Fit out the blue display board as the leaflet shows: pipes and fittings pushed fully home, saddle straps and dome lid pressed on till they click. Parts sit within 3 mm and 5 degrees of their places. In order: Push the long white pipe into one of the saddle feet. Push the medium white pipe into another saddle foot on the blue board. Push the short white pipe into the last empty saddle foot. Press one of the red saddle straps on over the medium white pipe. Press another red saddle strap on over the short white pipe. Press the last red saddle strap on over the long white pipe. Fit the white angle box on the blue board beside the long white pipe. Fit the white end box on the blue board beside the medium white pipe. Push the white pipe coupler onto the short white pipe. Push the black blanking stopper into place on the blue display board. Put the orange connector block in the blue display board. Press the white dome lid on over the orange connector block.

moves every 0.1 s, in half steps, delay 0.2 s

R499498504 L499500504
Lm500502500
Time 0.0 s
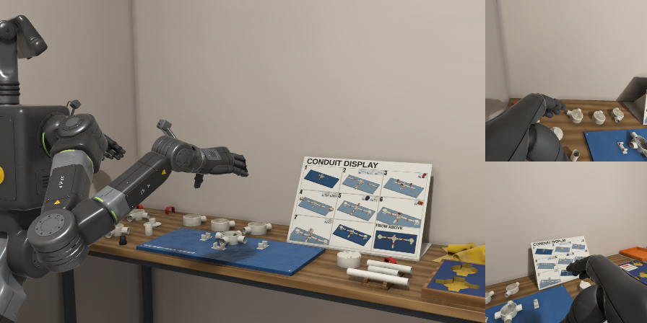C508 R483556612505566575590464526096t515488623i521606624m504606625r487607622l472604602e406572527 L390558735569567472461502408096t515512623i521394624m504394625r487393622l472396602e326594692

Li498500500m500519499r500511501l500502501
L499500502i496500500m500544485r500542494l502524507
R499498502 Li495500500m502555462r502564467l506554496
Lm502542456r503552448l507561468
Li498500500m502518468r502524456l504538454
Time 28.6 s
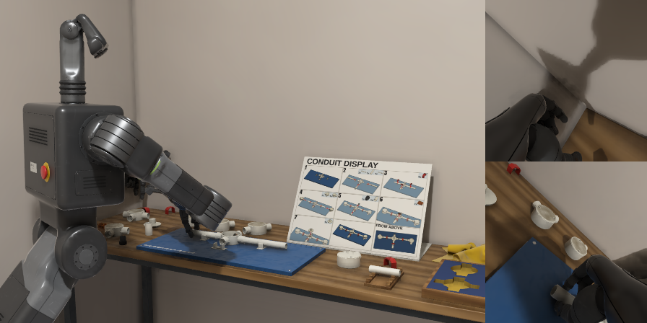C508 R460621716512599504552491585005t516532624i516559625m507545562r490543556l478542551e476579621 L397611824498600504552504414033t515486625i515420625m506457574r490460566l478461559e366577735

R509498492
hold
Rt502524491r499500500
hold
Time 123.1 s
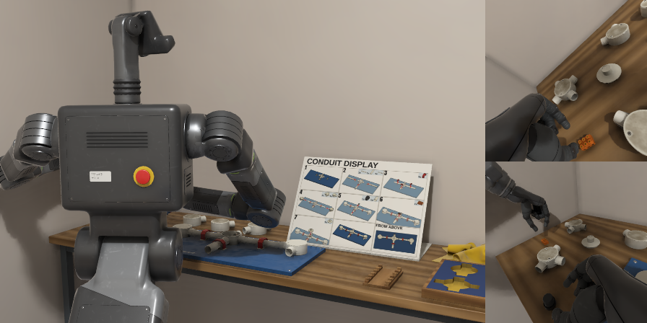C508 R412615708431572503504500600022t515521624i515573625m506543574r490540566l479539559e516585648 L373609762499600501441500419013t515473625i515434625m506456574r490460566l478461560e331560671

R484516499
R475526499
R473530501
R473528501
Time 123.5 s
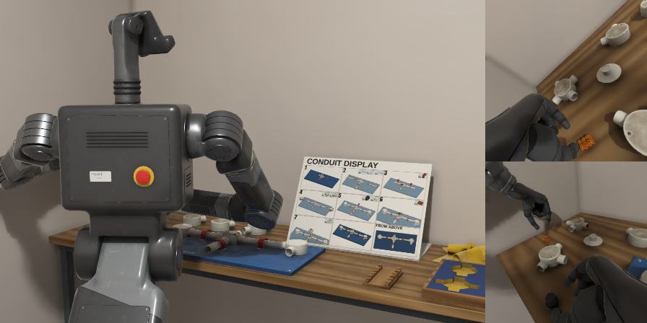C508 R408619708431572503504500600022t515521624i515573625m506543574r490540566l479539559e512587648 L373609762499600501441500419013t515473625i515434625m506456574r490460566l478461560e331560671

R477522500
R484516498
R490510497
hold
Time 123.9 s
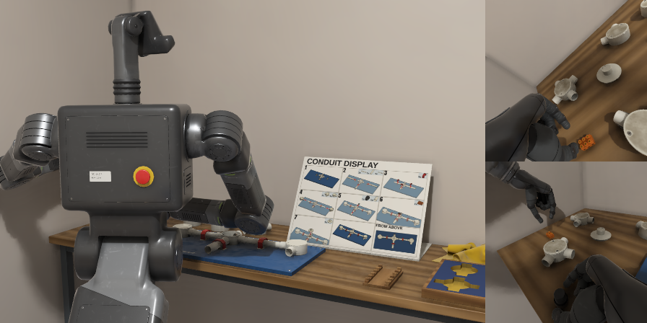C508 R403624709431572503504500600022t515521624i515573625m506543574r490540566l479539559e507590647 L373609762499600501441500419013t515473625i515434625m506456574r490460566l478461560e331560671

hold
Rt500502500i500498500
Rt500504500i500496500
hold
Rt500504500i500496500
Rt500503500i500496500
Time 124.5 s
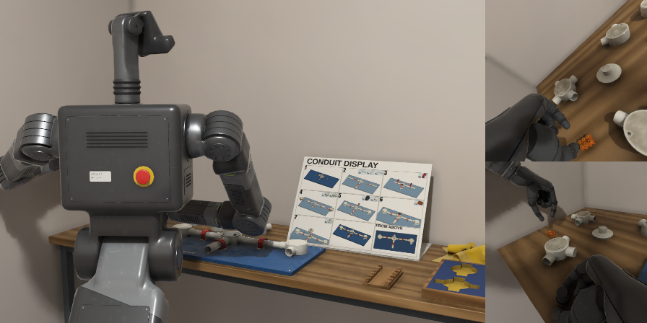C508 R402625709431572503504500600018t515523624i515570625m506543574r490540566l479539559e505591647 L373609762499600501441500419013t515473625i515434625m506456574r490460566l478461560e331560671

Rt500503500i500496500
Rt500503500i500496500
Rt500503500i500496500
Rt500504500i500496500
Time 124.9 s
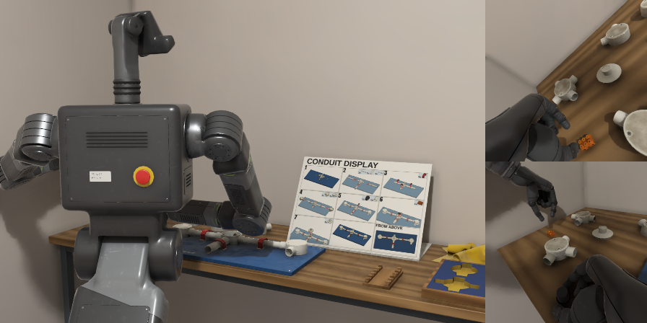C508 R402625709431572503504500600013t516527624i516566625m506543574r490540566l479539559e505591647 L373609762499600501441500419013t515473625i515434625m506456574r490460566l478461560e331560671

Rt500502499i500497499
Rt500507498i501493498m500500498r500500498l500500498
Rt501512497i502488496m500500497r500500497
Rm500500497l500500497
Rt501512497m500500497r500500497
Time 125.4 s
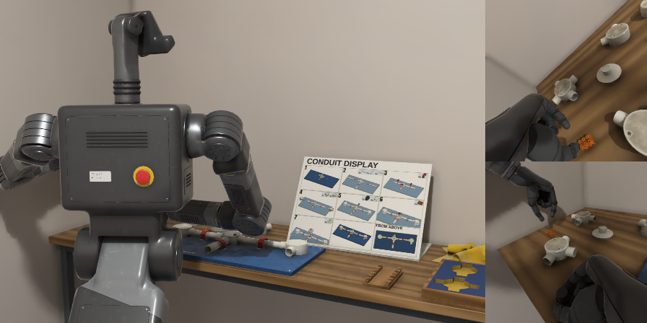C508 R402625709431572503504500600010t515528624i516564625m506544573r490540565l479539559e505591647 L373609762499600501441500419013t515473625i515434625m506456574r490460566l478461560e331560671

Ri501488497m500500497r500500497l501500498
Rm500500497l501501498
Rm500500497r500500497l501501498
R501496498m500500497l500500498
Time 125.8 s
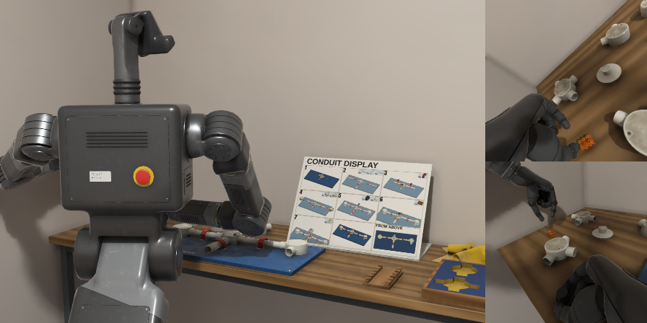C508 R402625709431572503504500600009t516529624i516563625m507544569r491540561l479539556e505591647 L373609762499600501441500419013t515473625i515434625m506456574r490460566l478461560e331560671

R501492498i502488496m500500497r499500497l500500498
R501482498e504490509
R502472499m500500497r499501498l500501498e506486514
R506460500502498499500
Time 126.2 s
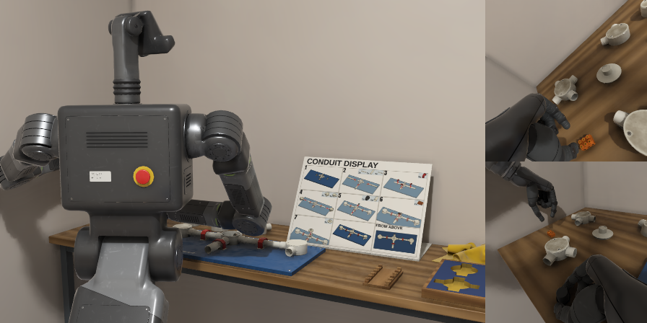C508 R402624709431572503504500600009t516529624i515563625m507544566r491540559l479540553e505591647 L373609762499600501441500419013t515473625i515434625m506456574r490460566l478461560e331560671

R513454499504496495500
R523452500505494491500m500501499r500502499l500501499
R533454501508492486500
R545460502512488479500
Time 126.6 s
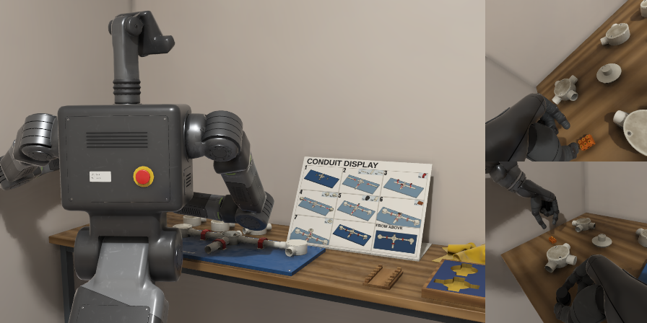C508 R403617709432573503503499600009t516529624i516563625m507544563r490541557l479541552e508587650 L373609762499600501441500419013t515473625i515434625m506456574r490460566l478461560e331560671

R555468503513484475500
R562476503516484473500e549448518
R564484502516484471500
R566490502516484471500
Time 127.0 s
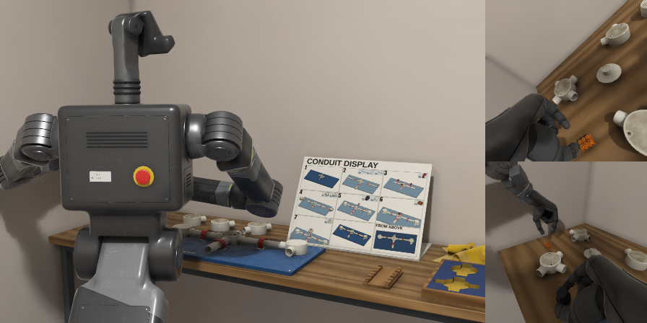C508 R413609710443582504493491599010t516529624i516563625m507545563r490542556l478542551e516579654 L373609762499600501441500419013t515473625i515434625m506456574r490460566l478461560e331560671

R566494502515482471500
R568496503516482471500
R566496502516484473500e543458494
R566496500516484471500
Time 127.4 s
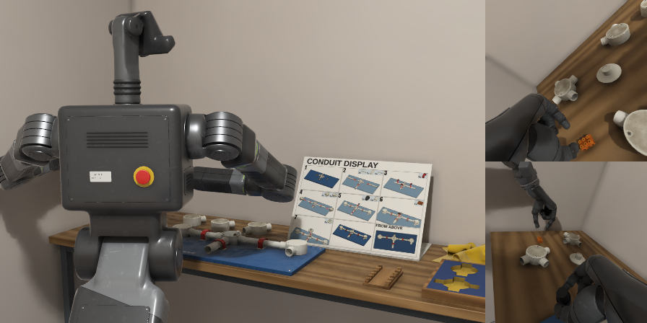C508 R428607711462592509478482596010t516529624i516563625m507545563r490542556l478542551e527569655 L373609762499600501441500419013t515473625i515434625m506456574r490460566l478461560e331560671

R568496503516484471500
R568498503515484471500
R566498500515484471500
R566498500516482471500
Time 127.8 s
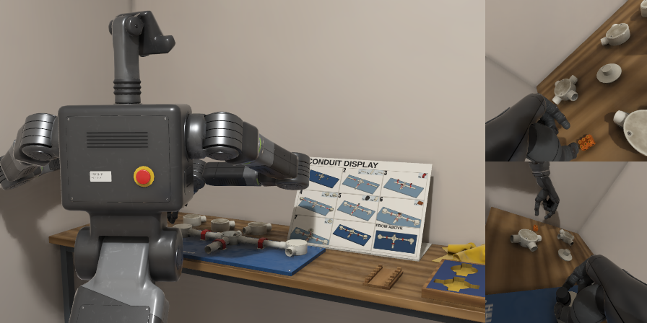C508 R443607712481597517462476589010t516529624i516563625m507545563r490542556l478542551e536560653 L373609762499600501441500419013t515473625i515434625m506456574r490460566l478461560e331560671

R568498501516482471500e538466477
R568500501516484473500e533466478
R566500502516484473500
R566500500515484471500
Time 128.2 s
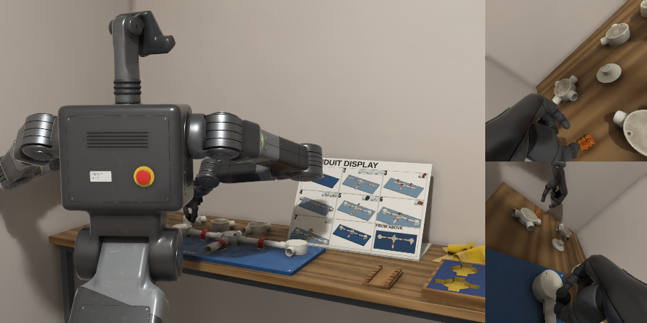C508 R461607713502596529444477579010t516529624i516563625m507545563r490542556l478542551e546552647 L373609762499600501441500419013t515473625i515434625m506456574r490460566l478461560e331560671

R566500500515484471500
R568500501516484471500
R568502501516484471500
R566504500516484471500
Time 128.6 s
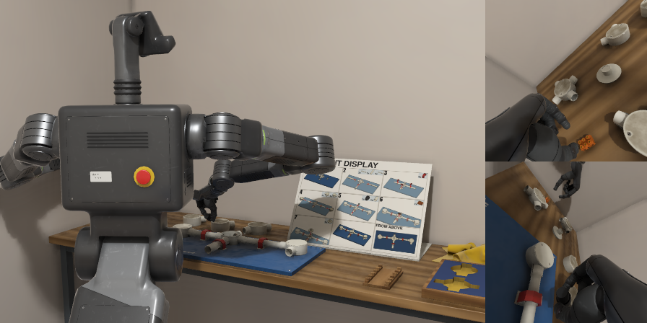C508 R476607714518589541430482569010t516529624i516563625m507545563r490542556l478542551e553547640 L373609762499600501441500419013t515473625i515434625m506456574r490460566l478461560e331560671

R566508500516484473500
R560514501515484475500e519488470
R552520498513486477500
R539526495510490480500
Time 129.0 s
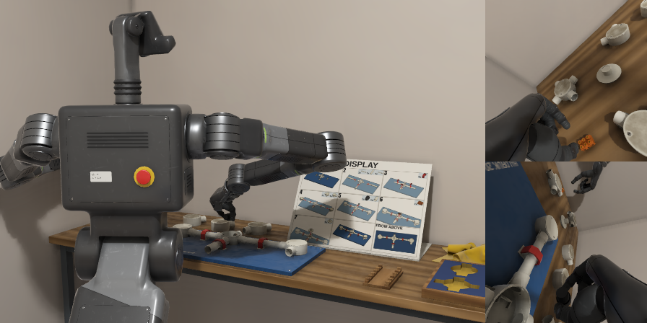C508 R491609715530578555419490558010t516529624i516563625m507545563r490542556l478542551e558544633 L373609762499600501441500419013t515473625i515434625m506456574r490460566l478461560e331560671

R526532491508492488500
R512532489504496493500
R501528490
R496520493
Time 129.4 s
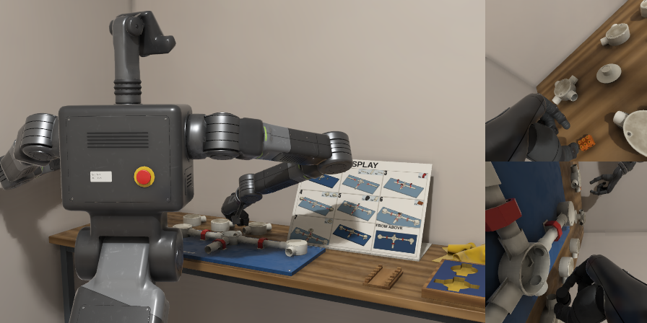C508 R499615714535570563414497551010t516529624i516563625m507545563r490542556l478542551e559547629 L374609762499600501441500419013t515473625i515434625m506456574r490460566l478461560e331560671

R497512495
R499504496
hold
hold
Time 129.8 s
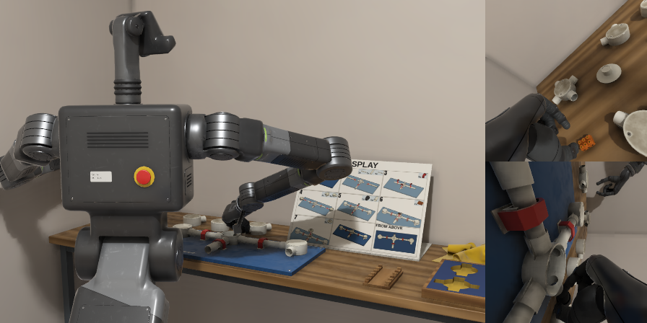C508 R499619713535570562414498551010t516529624i516563625m507545563r490542556l478542551e558549629 L374609762499600501441500419013t515473625i515434625m506456574r490460566l478461560e331560671

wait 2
R498498499
hold
R498498499
hold
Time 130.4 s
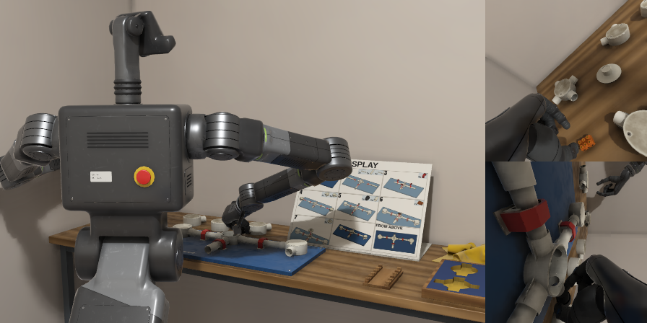C508 R498619713535570562414498551010t516529624i516563625m507545563r490542556l478542551e558549629 L374609762499600501441500419013t515473625i515434625m506456574r490460566l478461560e331560671

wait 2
R501500498
R501504498
R501506496502498501500
R499506496
R498504493
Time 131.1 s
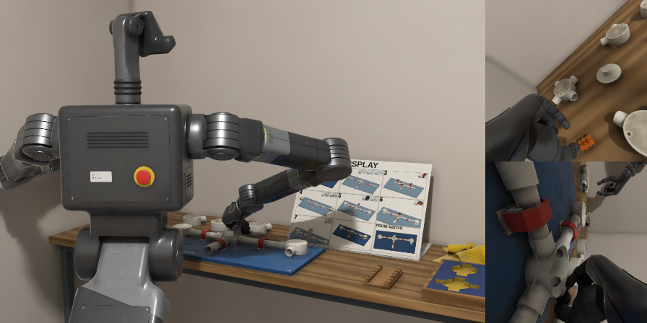C508 R498620713535570563414497551010t516529624i516563625m507545563r490542556l478542551e558550629 L374609762499600501441500419013t515473625i515434625m506456574r490460566l478461560e331560671

R496500491
R495498488
R493498488
R492498485
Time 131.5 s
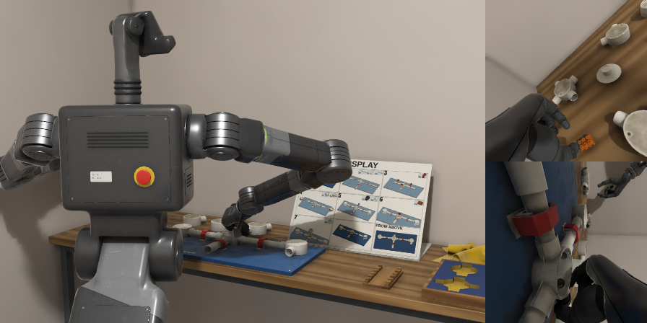C508 R498621711535569563414497550010t516529624i516563625m507545563r490542556l478542551e558551628 L374609762499600501441500419013t515473625i515434625m506456574r490460566l478461560e331560671

R488498482
R490496483
R493498488
R496498491
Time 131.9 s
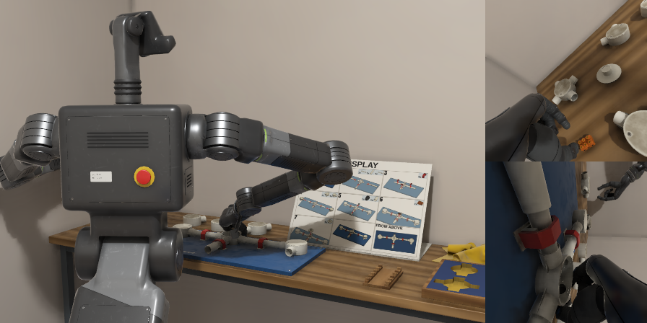C508 R496621709535569563414497550010t515529624i516563625m507545563r490542556l478542551e558552627 L374609762499600501441500419013t515473625i515434625m506456574r490460566l478461560e331560671

hold
hold
R497496495t502509498i501491498r500501500 L499508498
Rt501503499i501497499r500501500 L501522498
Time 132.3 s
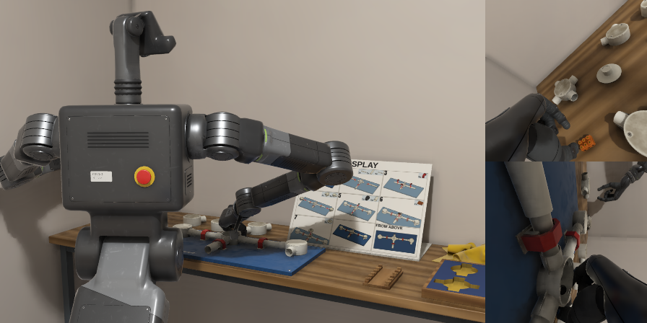C508 R496621708535569563414497551010t514529624i515563625m507545563r490542556l478542551e559552627 L374609762499600501441500419013t515473625i515434625m506456574r490460566l478461560e331560671

R497496497t500499500i500501500r500499500 L501536498
R499494498t500499500i500501500r500499500 L501542498
Rt500498500i500502500 L499540498
Rt500498500i500502500 L501532498
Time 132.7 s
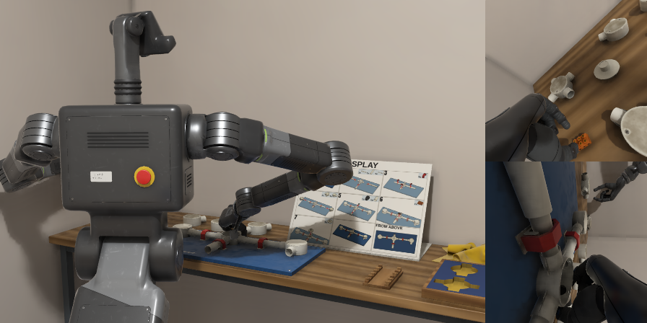C508 R496621708534569563414497550013t514527624i515565625m507545563r490542556l478542551e559552627 L374617762499600501441500419013t515473625i515434625m506456574r490460566l478461560e333563671

R500492500t500494500i500505500m500500502r500500501l500499501 L500524500
R500484500i500506500m500499506r500498503 L500514500t500496500i500502500
R501472498r500499506l501498505 L499504498t500494500i500504500
R505462497500502500500t501498500m500500506l501499504 Lt500494500i500504500
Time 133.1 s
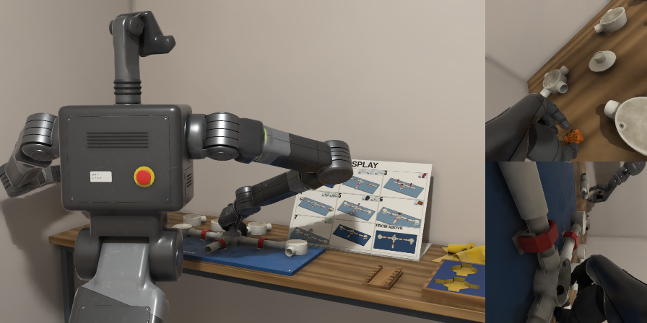C508 R496619708534569563414497550018t514524624i515569625m507545564r490542557l478541551e559551627 L374623762499600501441500419013t515473625i515434625m506456574r490460566l478461560e334565671

R513450498499504502500m500500506r500500503 Lt500495500i500505500
R526442497499508504500r500500502l501499503e516460482 L500498500t500495500i500505500
R543438494498514508500r500500502 Lt500499500i500501500
R559438492497518512500m499500501r500500502l500499503 Lt500495498i501504498m500500499
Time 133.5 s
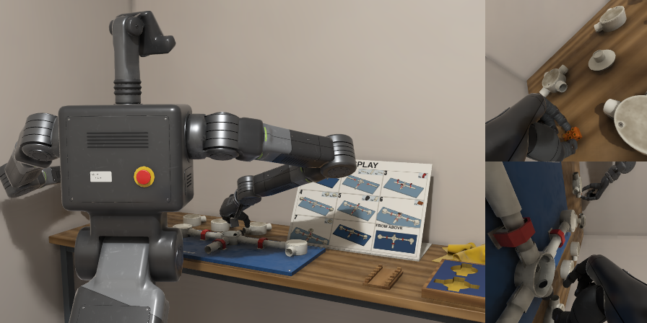C508 R498611708535570562415496552022t515521624i515572625m507544572r490541562l479540556e560547625 L373623762499600501441500419005t515467625i515438626m506457574r490460566l478461560e334566670

R571442485498522514500r500500502 Lt501491497i502508497m500500497r500500497l501500498
R577444478501526517500m500500501r500500502 Lt501488496i502511497
R581448471503526518500 Lm500500497r500500497l501500497
R583452465505526520500 Li501511497m500500497r500500497
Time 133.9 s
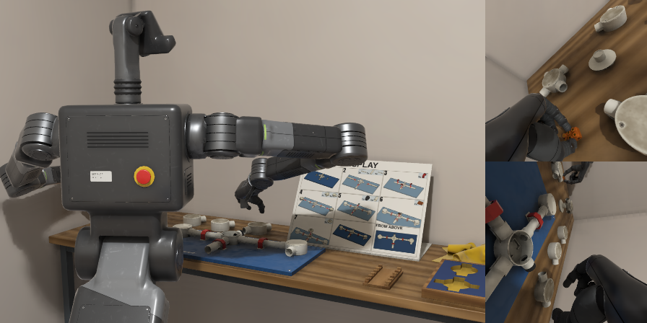C508 R514597704537575555426488566022t515521624i516572625m506544574r490540565l479539559e566537610 L374623762499600501441500419003t515465624i516439625m506456572r490460564l479461558e335565671

R584454462505528520500 Lm500500497r500500497l501500498
R583456457505530520500 Lm500500497r500500497l500500498
R582456459507528521500 L499496498
R580456460507528521500e490486412 L499492498m500500497r500499497l500500498
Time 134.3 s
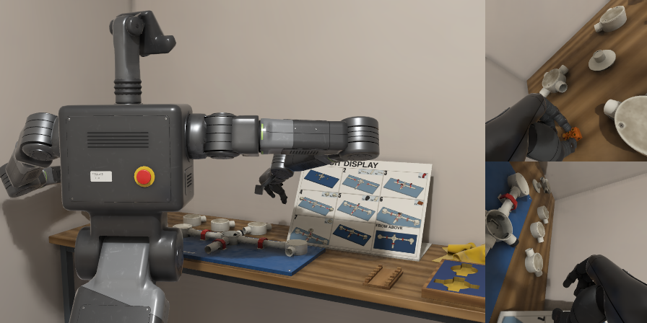C508 R530588697537578551442477578022t515521624i516572625m507544574r490540566l479539559e568532594 L374623762499600501441500419003t515465624i516439625m506456569r490460561l479461556e335565671

R569462463503524518500 L498482499
R558468471504520514500 L500472500m500500497r500499498l500499498
R541478480504514509500 L505462497
R524484488502508507500 L513456491m500500497r500499498l500499498
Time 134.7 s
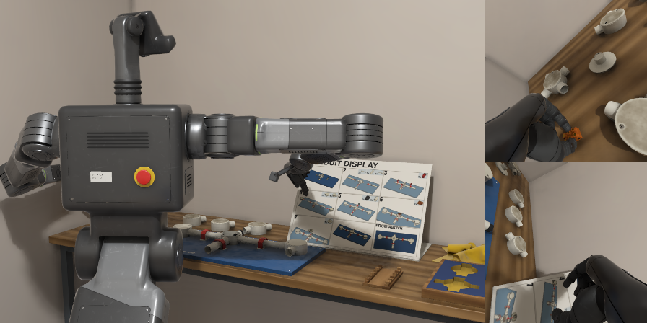C508 R546579689534581547462466586022t515521624i516572625m507544574r490540566l479539559e565528575 L374620762499600501441500419003t515465624i516439625m506456566r490459558l479460553e334565671

L530454484e484482499
R502498499500502500500 L548460472e486486498
L567468463498498499500m500499499r499499499l500499499e494494498
L579478456
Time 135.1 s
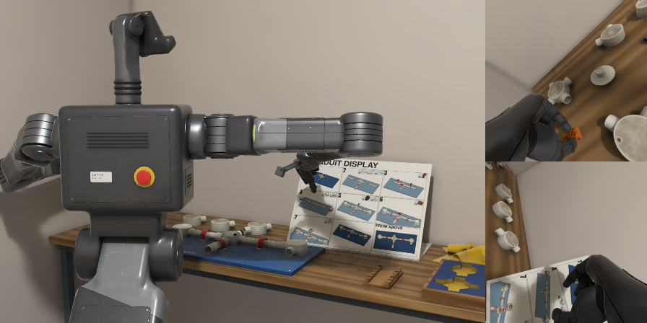C508 R551577686533582546468463588022t515521624i516572625m507544574r490540566l479539559e564527570 L380610758498600501441500419003t515465624i516439625m507456563r490458556l478459551e331561670

L587488450500498500500
L591494449500498500500
L591496449500498500500
L591498449498498499500
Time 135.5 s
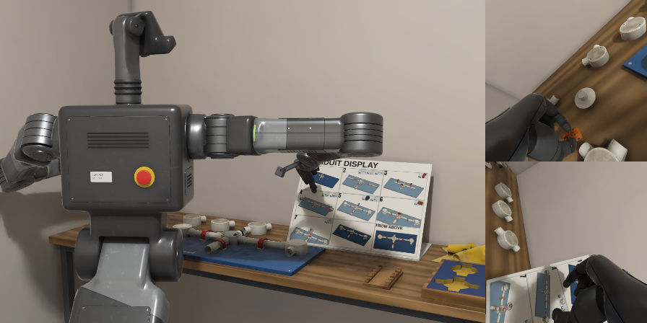C508 R551577686534582546468463588022t515521624i516572625m507544574r490540566l479539559e564527570 L399607748498600501442500418003t515465624i516439625m507455562r490458556l478458551e333563671

L590500449498498499500
L592498447
L591498449500498500500
L591500449e554514515
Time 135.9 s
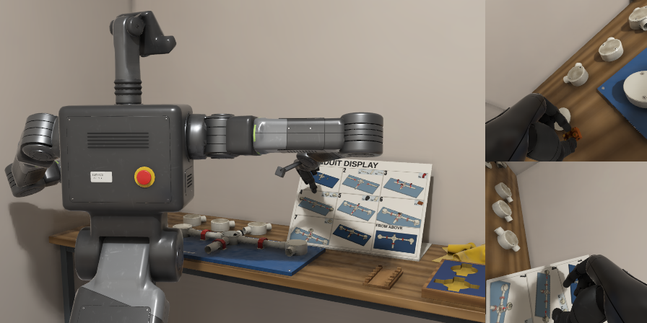C508 R551577686534582546468463588022t515521624i516572625m507544574r490540566l479539559e564527570 L417607738498600500444500417003t515465624i516439625m507455562r490458556l478458551e339566673

L590500449501498498500e558514516
L590498449501498498500e563516514
L590500449500498500500e571516512
R498496499 L591498449500498500500e576512509
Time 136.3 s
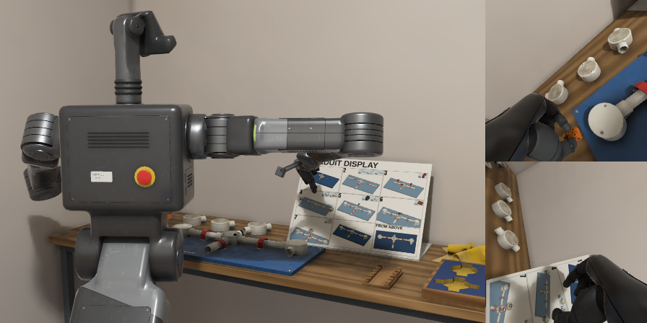C508 R551577686534582546468463588022t515521624i516572625m507544574r490540566l479539559e564527570 L440607725499600501445500416003t515465624i516439625m507455562r490458556l478458551e354571676

L590498449500498500500
L589498451500498500500
L590498449501498498500
L587496450502498494500
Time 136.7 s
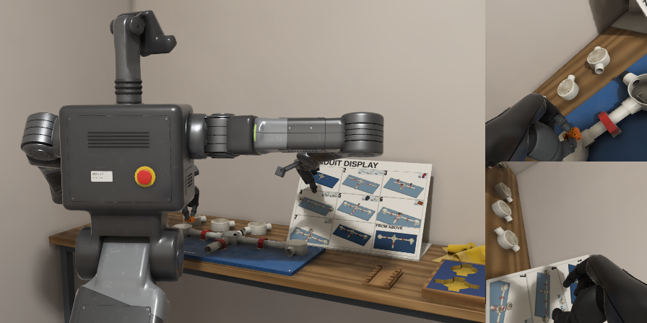C508 R551577686534582546469463588022t515521624i516572625m507544574r490540566l479539559e564527570 L458607715499600501446500416003t515465624i516439625m507455562r490458556l478458551e366573678

L583496451501498488500
L578496452501498484500e556512487
L566498459502500480500
L553504467502500478500
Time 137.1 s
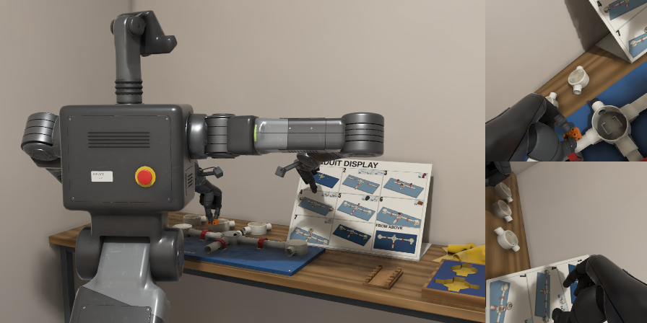C508 R551577686534582546468463588022t515521624i516572625m507544574r490540566l479539559e564527570 L480607703506600501448504415003t515465624i516439625m507455562r490458556l478458551e386576675

L536514477501500482500
L520522487501500488500
L508528494
L501530498
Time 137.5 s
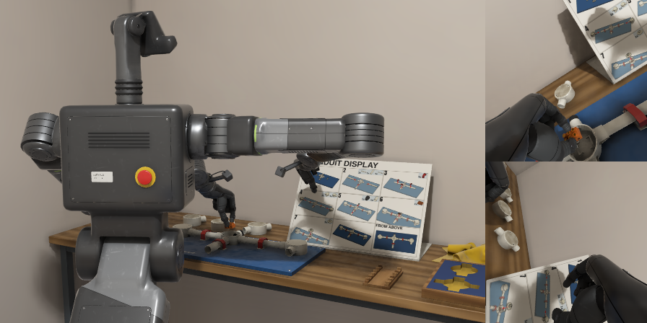C508 R551577686534582546468463588022t515521624i516572625m507544574r490540566l479539559e564527570 L489610698519598502449512415003t515465624i516439625m507455562r490458556l478458551e389581671

L498524501
L498518501
L498512499
L498506499
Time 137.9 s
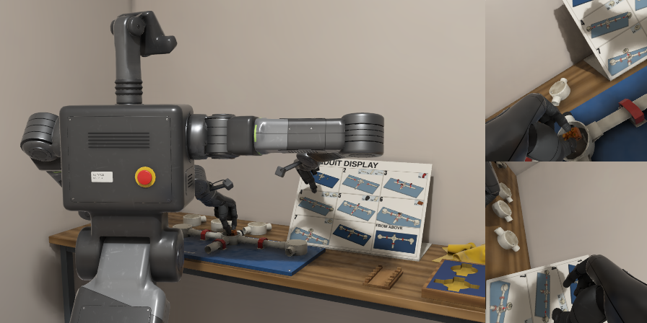C508 R551577686534582546468463588022t515521624i516572625m507544574r490540566l479539559e564527570 L490615697519598502449512415003t515465624i516439625m507455562r490458556l478458551e389584669

L498502501
hold
hold
hold
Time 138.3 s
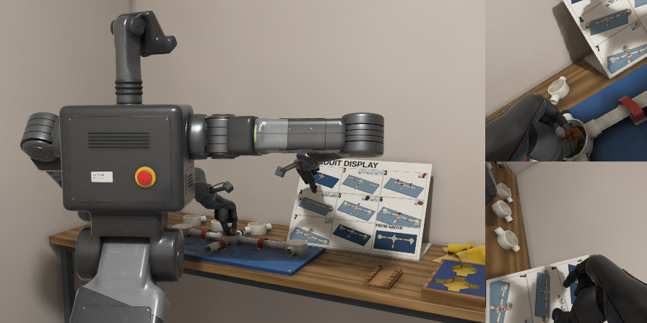C508 R551577686534582546468463588022t515521624i516572625m507544574r490540566l479539559e564527570 L490616697519598503449512415003t515465624i516439625m507455562r490458556l478458551e389584669

hold
hold
R496500501 L495498503
L495500503
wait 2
Lt502490497r500499500
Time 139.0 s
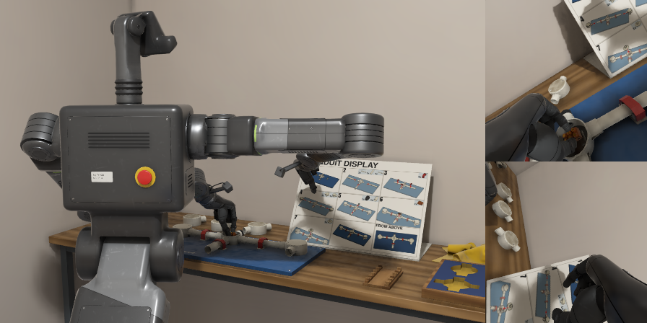C508 R551577686534582546469463588022t515521624i516572625m507544574r490540566l479539559e564527570 L489617698519598503449512415003t515465624i516439625m507455562r490458556l478458551e388584669

hold
L496500499499500496500
L497504497500498494500
R498498501 L497506497
L499506498501500498500
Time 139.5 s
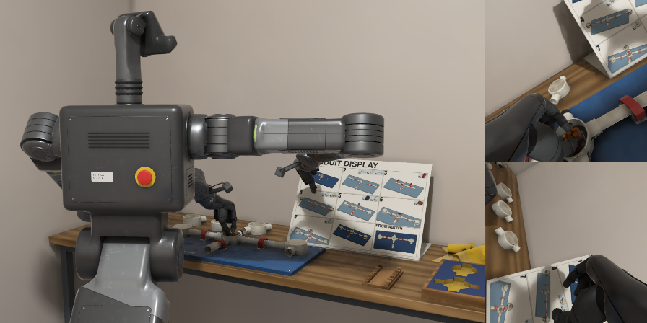C508 R551577686534582546468463588022t515521624i516572625m507544574r490540566l479539559e564527570 L489617698521598502449513415003t516465624i516439625m507455562r490457556l478458551e387584669

L498502501
L496500501
L496500501497500503500
L496500501494500507500e509486511
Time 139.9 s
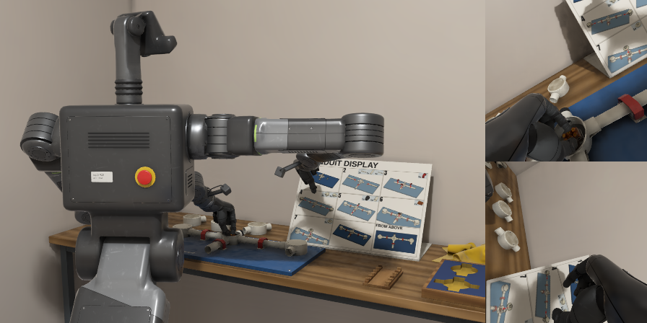C508 R551577686534582546468463588022t515521624i516572625m507544574r490540566l479539559e564527570 L489618697522597503450514414003t516465624i516439625m507455562r490457556l478458551e386586668

L502498501492500514500e525468522
L506502502491500523500e539454530
L506502500499500525500e542452529
L504502499507498521500e538458521
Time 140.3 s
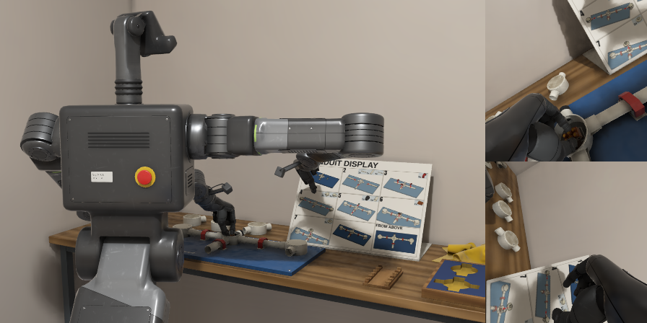C508 R551577686534582546468463588022t515521624i516572625m507544574r490540566l479539559e564527570 L488618697517599499450508414003t516465624i516439625m507455562r490457556l478458551e389582670

L502500499507498512500
L498498499503500505500
hold
hold
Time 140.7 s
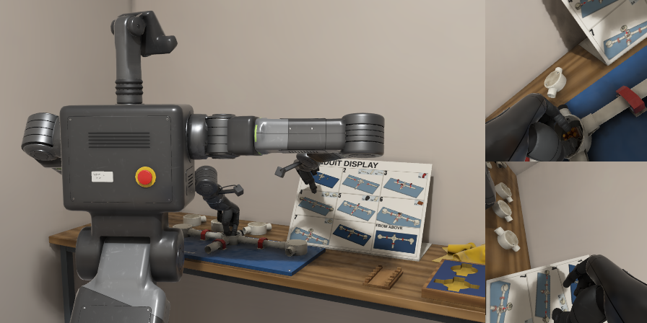C508 R551577686534582546469463588022t515521624i516572625m507544574r490540566l479539559e564527570 L489619697502600501450502414003t516465624i516439625m507455562r490457556l478458551e396574674

R499502504498500499500 Lt500492498i501509497e503490505
R498504506496500499500 Lt500497499i500503499
R499504504 Lt500501500i500499500e504484509
hold
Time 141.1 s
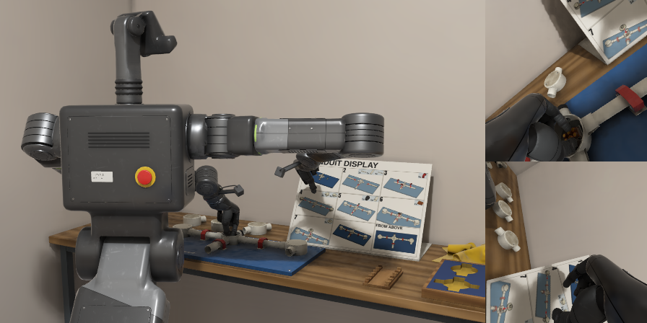C508 R551578687534582546468464588022t515521624i516572625m507544574r490540566l479539559e564527571 L489619697501600501449502414003t516465624i515439625m507455562r490457556l478458551e396573675

R498498499500498500500 L498496499t501502500i500498500
L498496499t501502500i500498500
R497492497502500501500 L498494499t500506500i500495500m500500501r500501501l500500501
R497490495 L498492499t499507500m500501505r500502504l500501504
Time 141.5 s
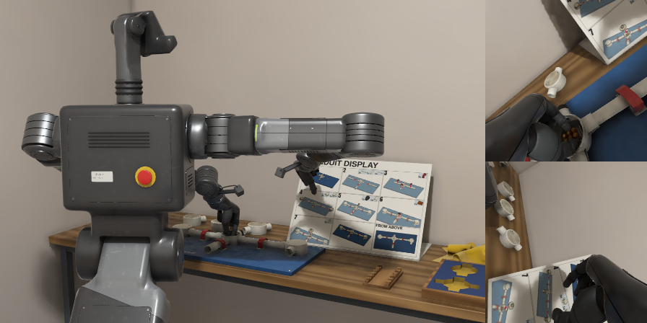C508 R551579687533583545468465588022t515521624i516572625m507544574r490540566l479539559e564527571 L489619697501600501449502414006t516467624i515437626m507455562r490457556l478458551e396571676

R497492495502500501500 L498492499t499508500i500495500m500503506l500501503
L498490499t499508500i499497500m500501508r500501507l501502505e503490505
L498486499i499497500m500500506r500501505l500500503
L498484499t499510501i499496500m500499505r500500504l500500503
